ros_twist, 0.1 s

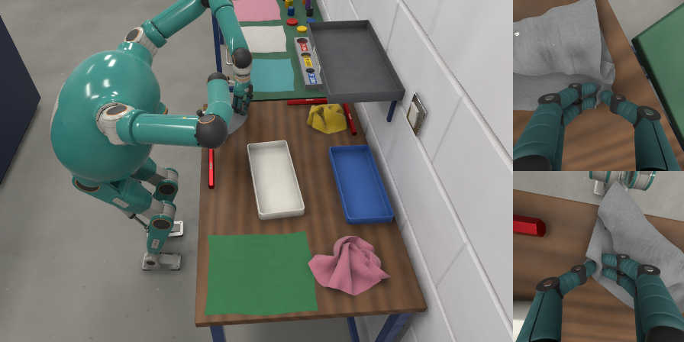R 386 -70 14, -1 1 -100, -22 98 1, 8, tips 0 -12 142, 12 13 144, -12 13 144. L 472 70 14, -1 -1 -100, 61 80 -2, 6, tips 0 11 142, 12 -11 144, -12 -11 144. Base. Camera 460 -1210 1045, 3 68 -74, 100 -6 -1

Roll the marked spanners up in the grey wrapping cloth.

right_twist: {linear: {x: 0.000, y: 0.008, z: 0.003}, angular: {x: 0.00, y: 0.00, z: 0.00}}
right_gripper: {position: 0.002}
right_thumb: {thumb_x: 0.000, thumb_y: 0.012, thumb_z: 0.000}
right_index: {index_x: 0.000, index_y: -0.012, index_z: 0.002}
right_middle: {middle_x: 0.000, middle_y: -0.012, middle_z: 0.002}
left_twist: {linear: {x: -0.004, y: -0.008, z: 0.002}, angular: {x: 0.00, y: 0.00, z: 0.00}}
left_gripper: {position: 0.000}
left_thumb: {thumb_x: 0.000, thumb_y: -0.015, thumb_z: 0.004}
left_index: {index_x: 0.000, index_y: 0.010, index_z: 0.001}
left_middle: {middle_x: 0.000, middle_y: 0.009, middle_z: 0.001}
cmd_vel: {linear: {x: 0.000, y: 0.000}, angular: {z: 0.00}}
